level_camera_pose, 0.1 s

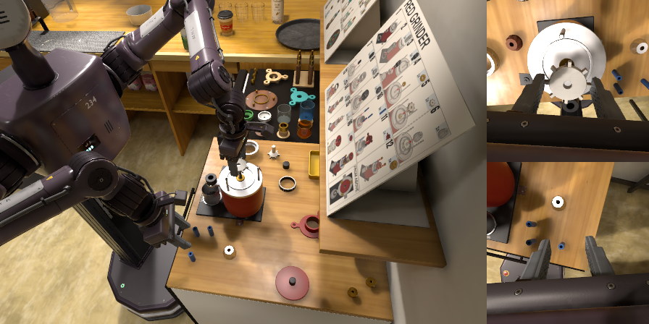R -191 657 339, 35 93 5, 14 0 -99, 43. L -62 649 551, 0 100 1, -33 1 -94, 58. Base. Camera 856, -6 76 65, 100 7 0
R452664335535593505514500401043 L484662388500600501467501406058 B500500500

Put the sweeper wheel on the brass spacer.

L484663388500600501467501405048
